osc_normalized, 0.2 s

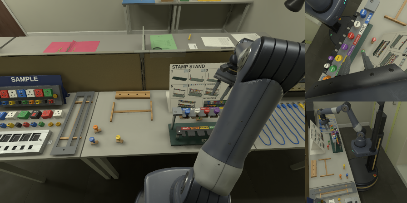R 451 -190 229, -30 30 -91, 71 70 0, 36. Head -3 50. Camera 18 149 717, 64 -3 -77, -5 -100 0

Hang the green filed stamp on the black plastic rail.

[0.130, 0.071, -0.159, 0.000, 0.008, 0.438, 0.34, 0.000, 0.000]
